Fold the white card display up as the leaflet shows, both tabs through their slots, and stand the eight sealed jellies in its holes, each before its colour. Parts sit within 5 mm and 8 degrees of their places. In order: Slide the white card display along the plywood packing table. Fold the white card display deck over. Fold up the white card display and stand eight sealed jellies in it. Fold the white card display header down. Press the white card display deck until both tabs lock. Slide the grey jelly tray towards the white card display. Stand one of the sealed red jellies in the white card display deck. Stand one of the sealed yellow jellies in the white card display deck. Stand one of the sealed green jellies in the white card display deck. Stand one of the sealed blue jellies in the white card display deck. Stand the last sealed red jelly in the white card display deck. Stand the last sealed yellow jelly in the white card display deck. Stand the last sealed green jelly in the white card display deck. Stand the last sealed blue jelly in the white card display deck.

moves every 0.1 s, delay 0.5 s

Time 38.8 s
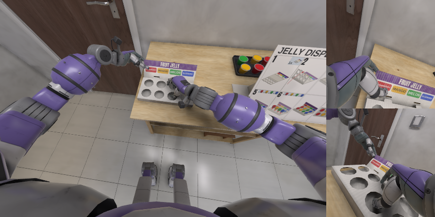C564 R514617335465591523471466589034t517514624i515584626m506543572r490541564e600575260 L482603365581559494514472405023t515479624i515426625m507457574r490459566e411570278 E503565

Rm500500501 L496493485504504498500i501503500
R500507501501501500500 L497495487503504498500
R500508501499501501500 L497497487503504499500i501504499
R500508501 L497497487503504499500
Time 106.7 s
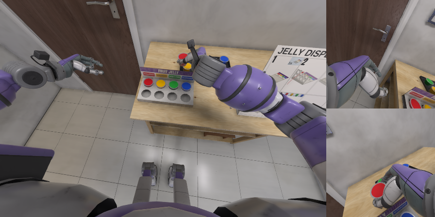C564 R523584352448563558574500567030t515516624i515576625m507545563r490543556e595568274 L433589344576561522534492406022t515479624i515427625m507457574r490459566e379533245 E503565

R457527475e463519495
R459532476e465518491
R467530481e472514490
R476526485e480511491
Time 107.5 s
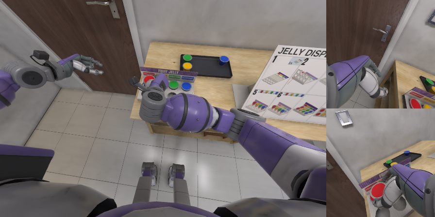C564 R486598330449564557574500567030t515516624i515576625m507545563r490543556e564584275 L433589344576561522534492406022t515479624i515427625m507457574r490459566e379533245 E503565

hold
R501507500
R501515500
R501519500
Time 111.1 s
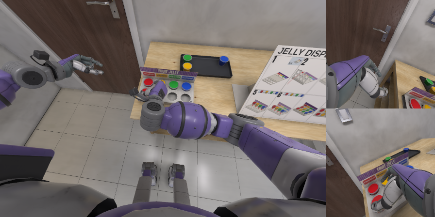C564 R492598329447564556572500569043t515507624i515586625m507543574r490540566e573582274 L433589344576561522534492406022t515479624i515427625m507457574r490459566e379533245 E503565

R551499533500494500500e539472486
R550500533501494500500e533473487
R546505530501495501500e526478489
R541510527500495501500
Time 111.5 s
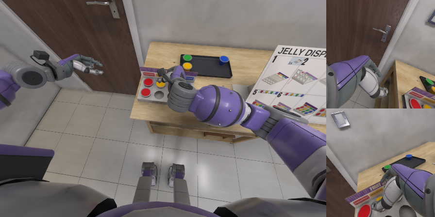C564 R511591341443563552567500574043t515507624i515586625m507543574r490540566e594571273 L433589344576561522534492406022t515479624i515427625m507457574r490459566e379533245 E503565

R536516523500496500500
R531521520500497500500
R526526517500497500500
R524527515
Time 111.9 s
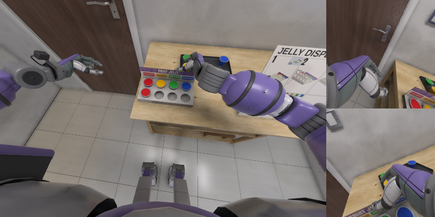C564 R531590355438563547560500580043t515507624i515586625m507543574r490540566e608560268 L433589344576561522534492406022t515479624i515427625m507457574r490459566e379533245 E503565

R514517509500499500500
R505506503
hold
hold
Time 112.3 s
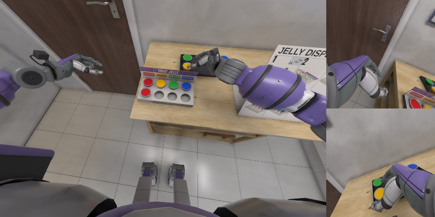C564 R545597364435562543555500583043t515507624i515586625m507543574r490540566e611557266 L433588344576561522534492406022t515479624i515427625m507457574r490459566e379533245 E503565

R488508508
R476516515
R474519515e476515517
R483517511e482510511
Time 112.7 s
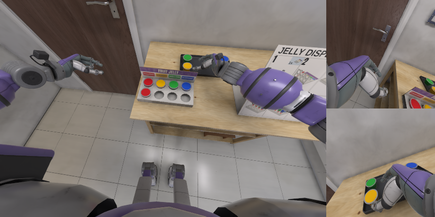C564 R550603367434562542554500584043t515507624i515586625m507543574r490540566e610558266 L433588344576561522534492406022t515479624i515427625m507457574r490459566e379533245 E503565

R491515506
R494514503
R497509501
hold
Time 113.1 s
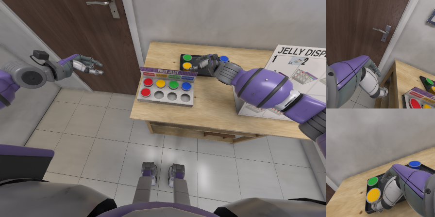C564 R544607371434562542554501584043t515507624i515586625m507543574r490540566e603563271 L433588344576561522534492406022t515479624i515427625m507457574r490459566e379533245 E503565

R500500500
Rt500502500i500498500
Rt500508500i500492500
Rt500512500i500488500
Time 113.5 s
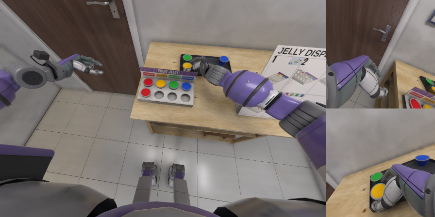C564 R540614374434563542554500584043t515507624i515586625m507543574r490540566e599566272 L433589344576561522534492406022t515479624i515427625m507457574r490459566e379533245 E503565

Rt500511500i500488500
Rt500509500i500495500
Rt501500500
Rt501504499i501492499m500500498r500500498
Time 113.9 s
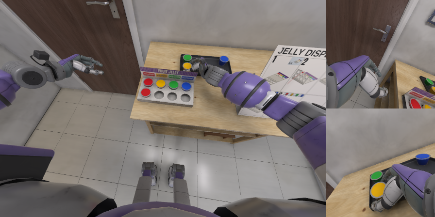C564 R540614374434563542554500584039t515509624i515584625m507543574r490540566e599566272 L433589344576561522534492406022t515479624i515427625m507457574r490459566e379533245 E503565

Rt501509499i502487498m500500497r500500497
Ri501489498m500500497
Rt500514498i501488498m500500497r500500497
Rm500500497r500500497
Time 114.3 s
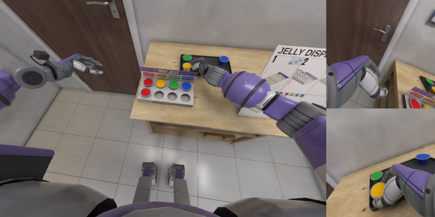C564 R540614374434562542554500584030t515516625i514578626m507543574r490540566e599566272 L433589344576561522534492406022t515479624i515427625m507457574r490459566e379533245 E503565

Rm500500497
Rt501512498m500500497r500500497
R500497500
R500481500m500500497r500501497
R499464499
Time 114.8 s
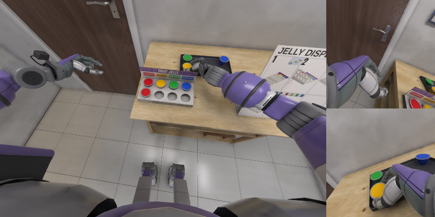C564 R540614374434563542554500584029t515515625i515575625m507543570r490540562e599566272 L433589344576561522534492406022t515479624i515427625m507457574r490459566e379533245 E503565

R495455493500501500500e514480502
R487457484500502500500m500501498r500501499e512484500
R479458476500504499500e508490499
R474464470499505499500e502497501
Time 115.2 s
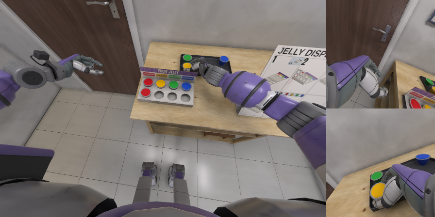C564 R540611374434562542554500584029t515515624i514576625m507543566r490541558e600565272 L433589344576561522534492406022t515479624i515427625m507457574r490459566e379533245 E503565

R469470465500506500500t501513499m500501499r500501499e496503503
R466480461500506500500
R463490458499507500500
R461497456499507499500e473522509
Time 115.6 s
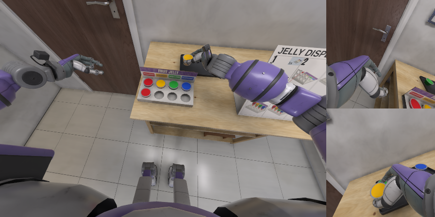C564 R536593368436563544557500582030t515515624i514576625m507544564r490542557e605559273 L433589344576561522534492406022t515479624i515427625m507457574r490459566e379533245 E503565

R462507457499507499500e468525508
R464515460500507500500e465527504
R466526462499507500500e463530498
R469533464499506500500e465530493
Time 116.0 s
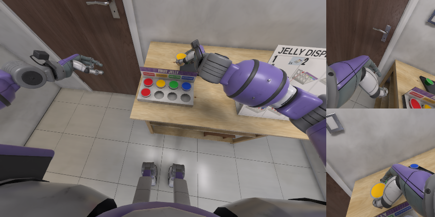C564 R522584352441563550564500577030t515515624i514576625m507545563r490543556e601562274 L433588344576561522534492406022t515479624i515427625m507457574r490459566e379533245 E503565

R475535471500505499500e471526490
R480533477500504500500e477521489
R488526487
R496517495
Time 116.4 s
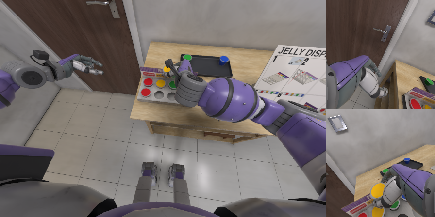C564 R508589335446564555572500570030t515515625i514576625m507545563r490543556e587573276 L433589344576561522534492406022t515479624i515427625m507457574r490459566e379533245 E503565

R500509499
hold
hold
hold
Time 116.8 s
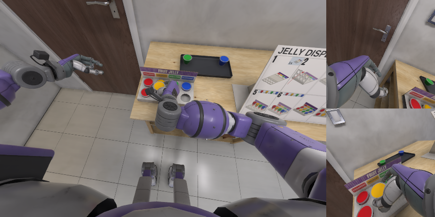C564 R500602326450564558576500566030t515515625i514576625m507545563r490543556e578582272 L433589344576561522534492406022t515479624i515427625m507457574r490459566e379533245 E503565

R501507501
R501514501
R501518501
R500518501e500502498
R500515500
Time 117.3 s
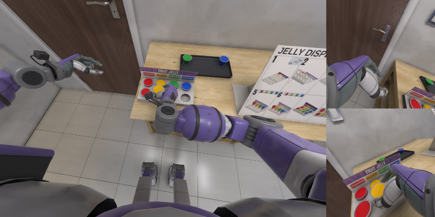C564 R500605326450564558575500566030t515515625i514576625m507545563r490543556e578583271 L433589344576561522534492406022t515479624i515427625m507457574r490459566e379533245 E503565

R500510500t501509499i501491499
R500505500t500503500i500497500
Rt500499500i500501500
Ri500501500
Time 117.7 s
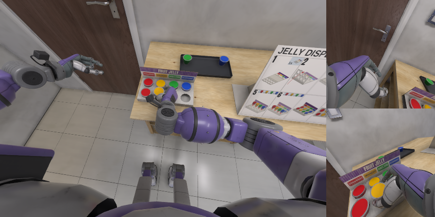C564 R500611326450564558575500566030t515515625i514576625m507545563r490543556e578584269 L433589344576561522534492406022t515479624i515427625m507457574r490459566e379533245 E503565

Rt499498500i500502500
Rt499497500i500502500
Rt499494500i500506500m500499502r500499502
Rt499494500i500507500m500499505r500499505
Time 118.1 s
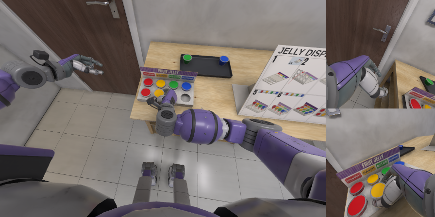C564 R500614327450564558575500566032t515514625i514577626m507545563r490543556e578584269 L433588344576561522534492406022t515479624i515427625m507457574r490459566e379533245 E503565

Rt499494500m500500506r500497506
Ri501504499m500500506r500498506
R500500500t499497499m500500506r500499505
R500499499t499501500i500499500m500499505r500500504
R499498499t499504500i500496501r500500502
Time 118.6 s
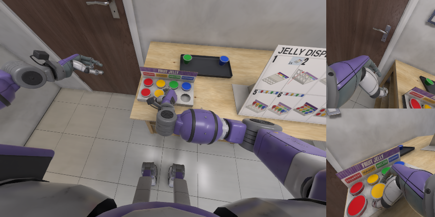C564 R500614327450564558575500566038t516510625i515582626m507544565r490542558e578584269 L433588344576561522534492406022t515479624i515427625m507457574r490459566e379533245 E503565

Rt500504500i500497501
Rt501500500i500501500
Rt500497500i500503500
Ri500503500
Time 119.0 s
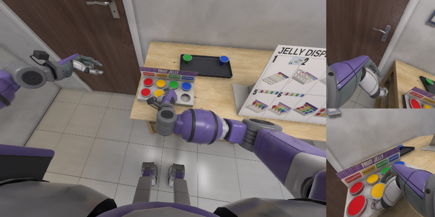C564 R500614326450564557575500566043t515507624i515586625m507544573r490540565e578584268 L433588344576561522534492406022t515479624i515427625m507457574r490459566e379533245 E503565

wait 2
R503484497
R507468495e507492506
R515459501e514486509
R521460510500498500500e521482510
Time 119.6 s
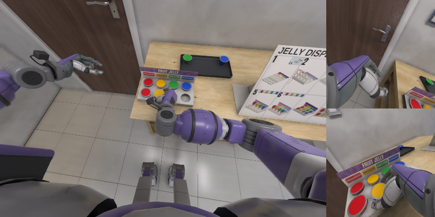C564 R500613326450564558575500566042t515508625i515586626m507544574r490540566e578584269 L433588344576561522534492406022t515479624i515427625m507457574r490459566e379533245 E503565

R527462523500497500500e528477510
R530468533501497500500e531473509
R532475540501496500500e531471505
R534483542500496501500e531472500
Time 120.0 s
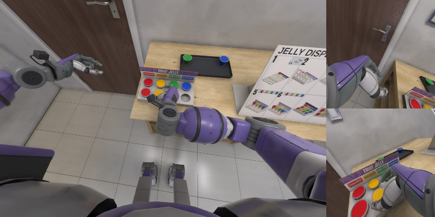C564 R503603325450564558575500566042t515508625i515586626m507544574r490540566e581581271 L433589344576561522534492406022t515479624i515427625m507457574r490459566e379533245 E503565

R535490543500496501500e528474497
R536497544501496501500e524477496
R536504544501496501500e519482495
R535509543501496501500e514487496
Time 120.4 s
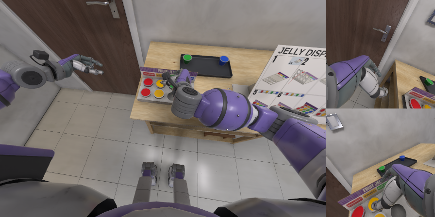C564 R515589338447564556572500569042t515508625i515586626m507544574r490540566e593570274 L433588344576561522534492406022t515479624i515427625m507457574r490459566e379533245 E503565

R533514540501496500500e508491498
R531520537501497500500e503495500
R529524536501497500500e499498503
R527526534500497501500e495500506
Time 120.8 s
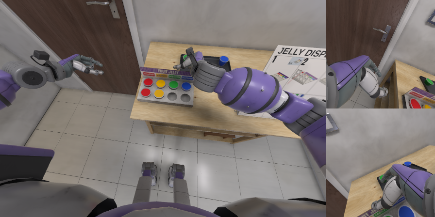C564 R529587356443563553568501573042t515508625i515586626m507544574r490540566e603561273 L433589344576561522534492406022t515479624i515427625m507457574r490459566e379533245 E503565

R528527534500497500500e492501509
R526526531501497500500e490500511
R516517519e492501508
R506507507
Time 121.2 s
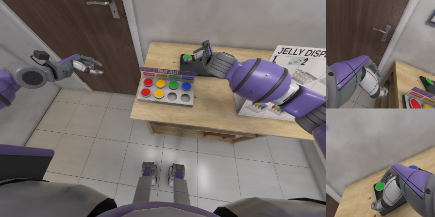C564 R542594372440562550564500577042t515508625i515586626m507544574r490540566e605558273 L433589344576561522534492406022t515479624i515427625m507457574r490459566e379533245 E503565

hold
hold
hold
hold
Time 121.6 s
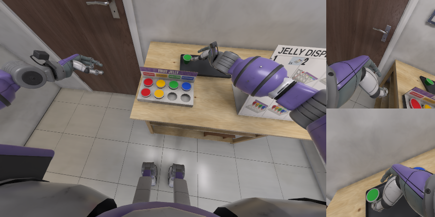C564 R552603384437561548561500579042t515508625i515586626m507544574r490540566e602558276 L433589344576561522534492406022t515479624i515427625m507457574r490459566e379533245 E503565

R499502500
R498503500
R499502500
hold
hold
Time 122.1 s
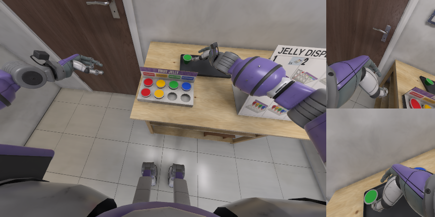C564 R552603384438561548561500579042t515508625i515586626m507544574r490540566e601558277 L433589344576561522534492406022t515479624i515427625m507457574r490459566e379533245 E503565

R488508509
R478515517
R477518517
R484517512
R490516507
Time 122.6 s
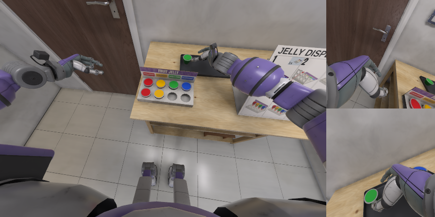C564 R551604384438561548561500579042t515508625i515586626m507544574r490540566e601559277 L433589344576561522534492406022t515479624i515427625m507457574r490459566e379533245 E503565

R495513504
R498507502
hold
hold
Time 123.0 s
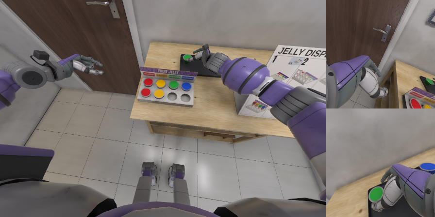C564 R544610389437561548561500579042t515508625i515586626m507544574r490540566e591563282 L433589344576561522534492406022t515479624i515427625m507457574r490459566e379533245 E503565

Rt500502500i500499500
Rt500508500i500493500
Rt500511500i500489500
Rt500511500i500489500
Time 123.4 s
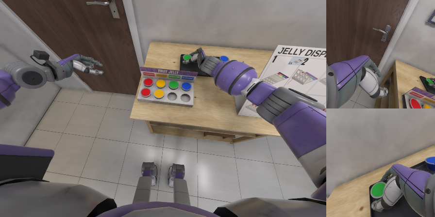C564 R542614391437561548561500579042t515508625i515586626m507544574r490540566e587565283 L433589344576561522534492406022t515479624i515427625m507457574r490459566e379533245 E503565

Rt500509500
Rt500500499i500497499
Rt501504499i501492499m500500498r500500499
Rt501509498i501488498m500500497r500500497
Rt501511499m500500497
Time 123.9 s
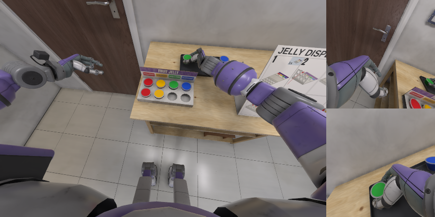C564 R542614391438561548561500579030t515516625i515578626m507544574r490540566e587565283 L433589344576561522534492406022t515479624i515427625m507457574r490459566e379533245 E503565

R500500500t501513498i501488498m500500497r500500497
Rm500500497r500500497
Rm500500497
Rm500500497r500500497
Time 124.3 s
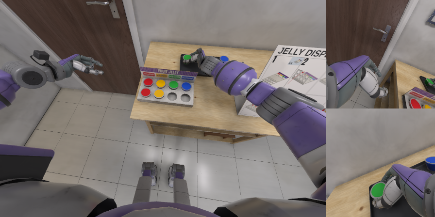C564 R542614391438561548561500579030t515515624i515576625m507544572r490540564e587565283 L433589344576561522534492406022t515479624i515427625m507457574r490459566e379533245 E503565

hold
Rm500500497r500501497
R500499500
R501499500
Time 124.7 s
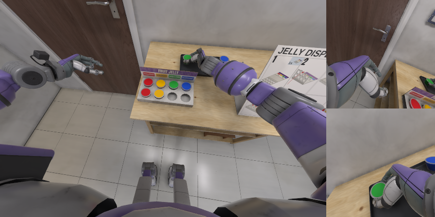C564 R542614391438561548561500579029t515516624i515576625m507544568r490540560e587565283 L433589344576561522534492406022t515479624i515427625m507457574r490459566e379533245 E503565

R501499500m500501498r500501499
hold
hold
R500481500r500501499
R499463498e518480502
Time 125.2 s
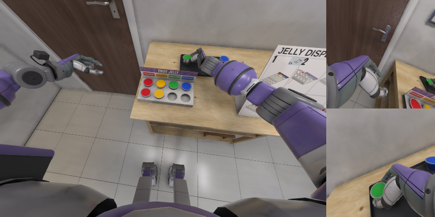C564 R542614391438561548561500579029t515516624i515576625m507544565r490541557e587565283 L433589344576561522534492406022t515479624i515427625m507457574r490459566e379533245 E503565

R496458489500501500500e523480498
R491464476499502500500
R486469464499503500500
R483470456499504499500
R481473450499504499500e515498486
